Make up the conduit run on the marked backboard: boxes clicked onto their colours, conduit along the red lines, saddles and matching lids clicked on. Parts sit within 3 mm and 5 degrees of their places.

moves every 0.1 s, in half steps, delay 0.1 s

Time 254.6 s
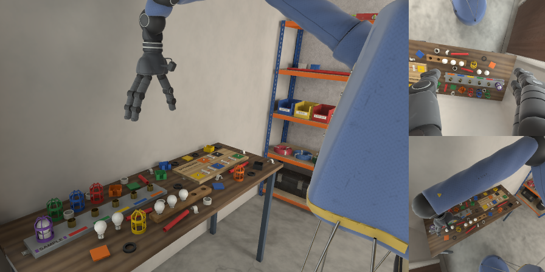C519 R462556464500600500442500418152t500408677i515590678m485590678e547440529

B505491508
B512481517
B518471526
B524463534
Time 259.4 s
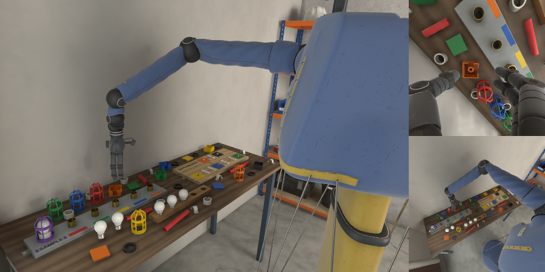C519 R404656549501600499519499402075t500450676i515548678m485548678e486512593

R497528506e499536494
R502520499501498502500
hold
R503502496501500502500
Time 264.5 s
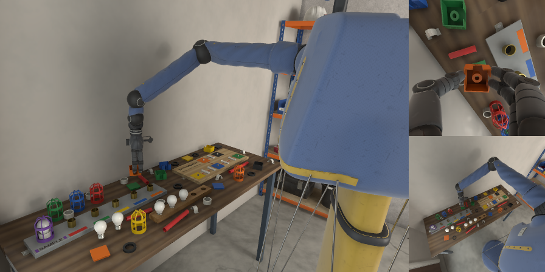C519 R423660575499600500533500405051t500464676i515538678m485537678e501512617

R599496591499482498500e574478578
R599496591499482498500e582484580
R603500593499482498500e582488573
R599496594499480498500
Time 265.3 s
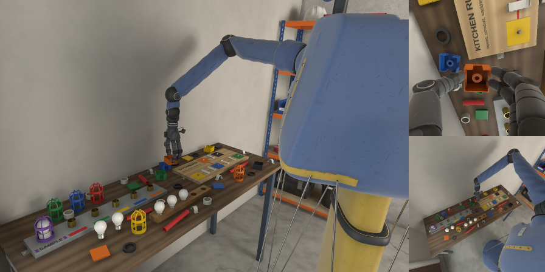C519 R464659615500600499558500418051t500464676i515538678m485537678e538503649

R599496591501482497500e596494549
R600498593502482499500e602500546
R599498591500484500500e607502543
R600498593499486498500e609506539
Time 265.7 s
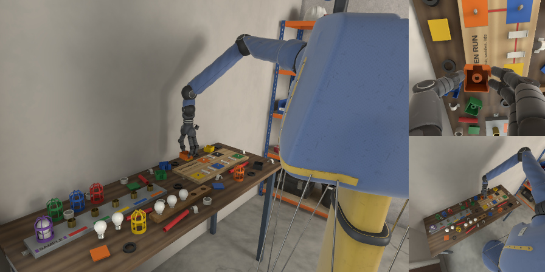C519 R485660634500600499568499427051t500464676i515538678m485537678e560500660

R598500589501486497500e603512532
R593504583502488499500e603522527
R576506570502492499500e596536524
R561508555502494499500e586548518
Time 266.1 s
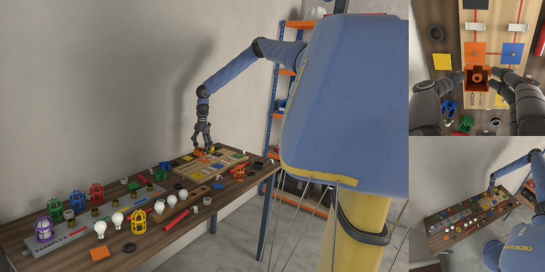C519 R505660653500600499574499433051t500464676i515538678m485537678e584502667

R539518533502496499500e549548509
R520524516e521540504
R505520504e498524501
R503520498e494518501
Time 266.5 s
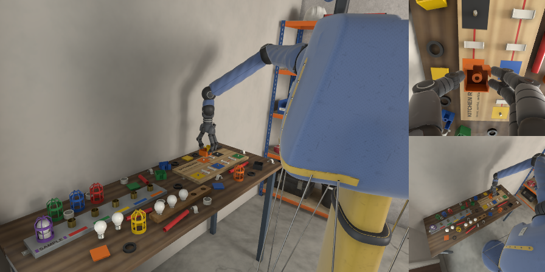C519 R512665659501600499576499435051t500464676i515538678m485537678e597511669

R501510497e496516500
Re495506498
hold
hold
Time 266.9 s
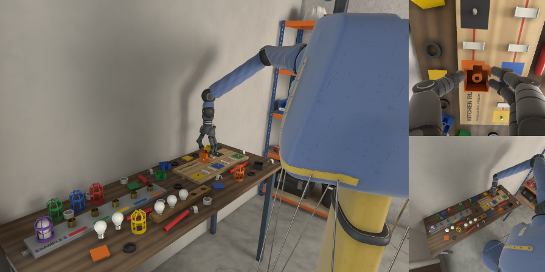C519 R512667659501600499576499435051t500464676i515538678m485537678e597514669

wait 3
R501496497
hold
hold
R497500499
R494502501t500527492e489514501
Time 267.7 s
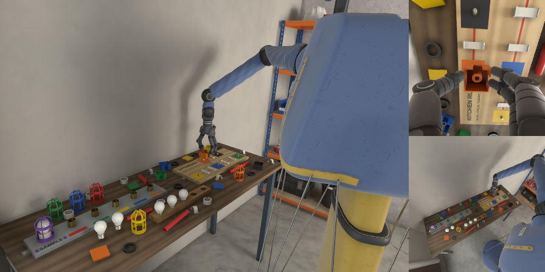C519 R512667659501600499576499435051t500464676i515538678m485537678e597513669

R492504502e490516499
R495506503e490518499
R493506504e490518499
R495504503500500500500e490516499
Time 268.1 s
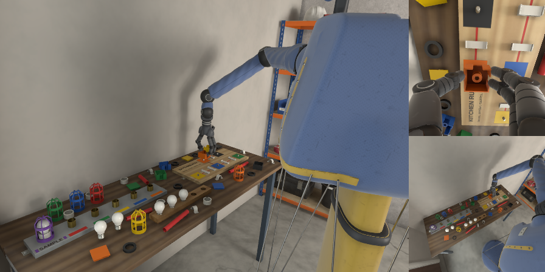C519 R510669660501600499576498435051t500463676i515537678m485536678e595516669

R497502499e495510498
Re493506499
hold
hold
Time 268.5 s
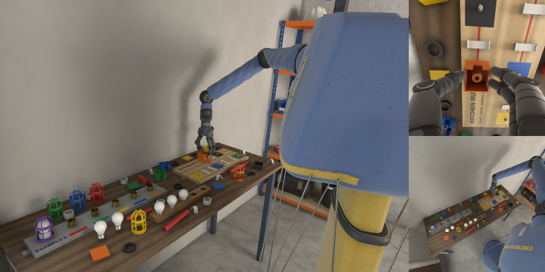C519 R509670661501600499576498435051t500463676i515537678m485536678e595517669

hold
hold
Rt500526492i500477494m500479494
hold
hold
R503496498
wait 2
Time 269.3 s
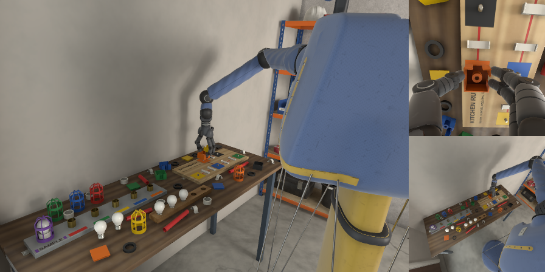C519 R509670661501600499576498435051t500463676i515537678m485536678e595517669

hold
R502500499
R503502498e497512499
R503504498e500520500
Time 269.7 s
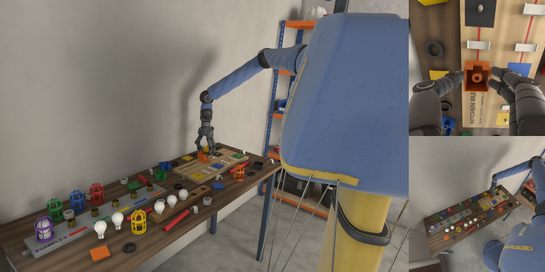C519 R509670661501600499576498435051t500463676i515537678m485536678e595517669

R503506498e497520499
R501506497e497516499
R501506497498500501500e497516499
R501510497e495520498
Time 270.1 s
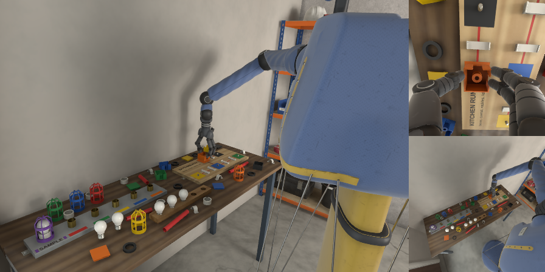C519 R509672661501600499576498435051t500463676i515537678m485536678e596520669

R502510499e495518498
R503512496e487514498
R503514496e487512498
R503514498e487510498
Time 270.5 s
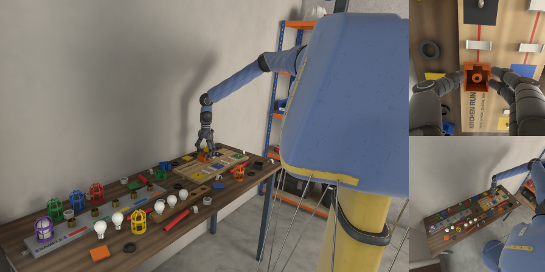C519 R509675661501600498576498435051t500463676i515537678m485536678e596523669

R503520498t500527491i500476493m500478494e487512498
R503524498t500529490i500477494e485514497
R503526498e485514497
Rt500532490i500474494m500475494
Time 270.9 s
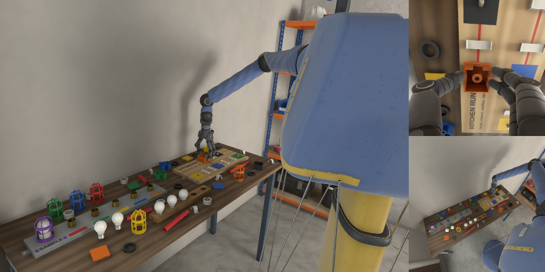C519 R509675661501600498576498435051t500464675i515538677m485537677e595523669

Rt500533489i500472493m500473493
R505516497i500471493m500472493
R505506497t500533488
R505498497
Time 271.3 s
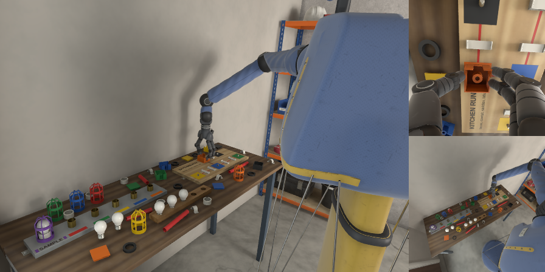C519 R509675661501600498576498435050t500465675i515538677m485537677e595524669

R505492497
R505490497
hold
hold
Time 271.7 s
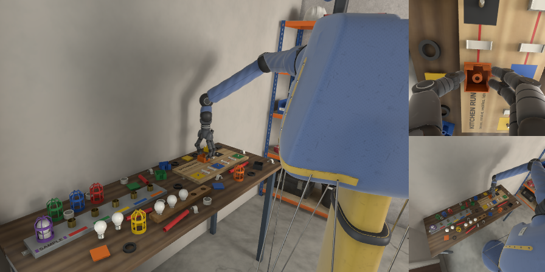C519 R509675661501600498576498435050t500464675i515538677m485537677e596523669

Rt500518495i500485497m500486497
R503494496t500501500i500501500m500501500
Rt500499500i500502500m500502500
R503488498t500498500i500503500m500503500
R503470498t500498499i500504500m500504500
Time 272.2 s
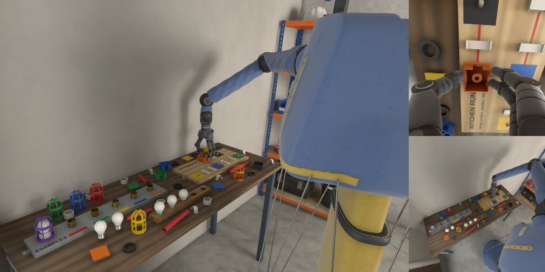C519 R509675661501600498576498435054t500462676i515539678m485538678e596523669

R500452496t500493500i500508500m500508500
R484446488498504501500t500489500m500509500
R467450482497508504500t500491501i500506500
R437462466493516508500
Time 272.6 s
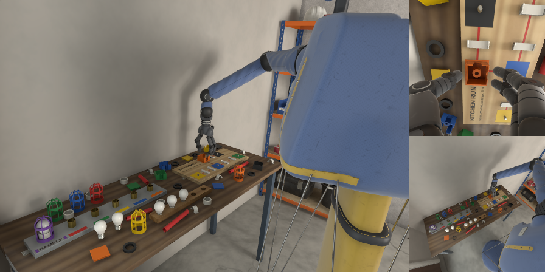C519 R508667660500600498575498434068t500455676i515546678m485545678e599521669

R411472452491526512500
R391482442488534516500e448504493
R384488437487538521500e452510492
R381496436489540525500e454518491
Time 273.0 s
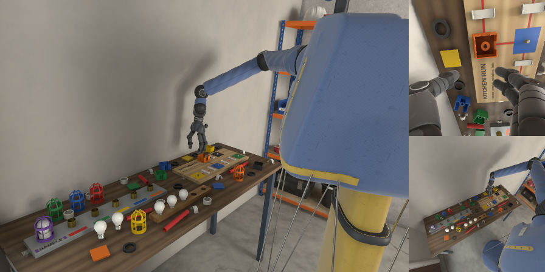C519 R491661652492599492563499422076t500450676i515548678m485548678e592521669

R384502437490540526500e453524490
R390508440493534525500
R404512448495528519500
R427522461496518514500
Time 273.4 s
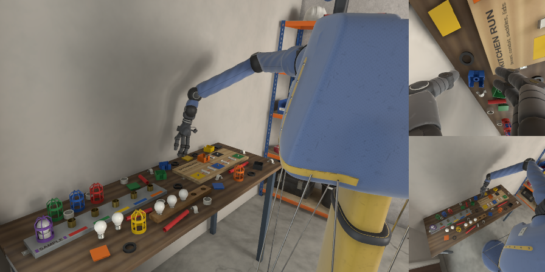C519 R466662639474596490539502408076t500450676i515548678m485548678e582524667

R452528476499510510500
R475526489
R490520494500502504500
hold
